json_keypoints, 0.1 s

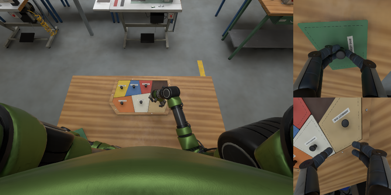R 411 -74 969, -1 0 -100, -45 -89 1, 48, tips 0 -33 146, 12 32 146, -12 32 147. L 157 515 886, 1 -5 -100, -6 100 -5, 10, tips 0 14 145, 12 -13 147, -12 -14 147. Base. Head 0 66. Camera 91 0 1781, 41 0 -91, 0 -100 0
{"right": {"points": [412.7, -73.7, 1089.2, 426.8, -43.8, 968.9, 395.9, -104.3, 969.5], "thumb": [0.0, -32.8, 145.7], "index": [11.5, 32.4, 146.2], "middle": [-11.5, 31.9, 146.5]}, "left": {"points": [156.3, 521.1, 1006.0, 156.1, 529.7, 885.4, 157.9, 499.9, 887.0], "thumb": [0.0, 13.6, 145.5], "index": [11.5, -13.2, 146.5], "middle": [-11.5, -13.6, 146.9]}, "base": [0.0, 0.0, 0.000], "head": [0.001, 1.151]}

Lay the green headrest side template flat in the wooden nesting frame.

{"right": {"points": [388.6, -151.4, 1100.8, 401.7, -120.9, 980.5, 372.7, -182.9, 981.1], "thumb": [0.0, -33.3, 145.6], "index": [11.5, 32.9, 146.1], "middle": [-11.5, 33.0, 146.3]}, "left": {"points": [156.0, 521.2, 1016.6, 156.1, 524.9, 896.3, 157.3, 505.0, 897.3], "thumb": [0.0, 6.3, 143.2], "index": [11.5, -6.9, 144.9], "middle": [-11.5, -9.6, 144.9]}, "base": [-0.1, 0.0, 0.000], "head": [0.004, 1.152]}
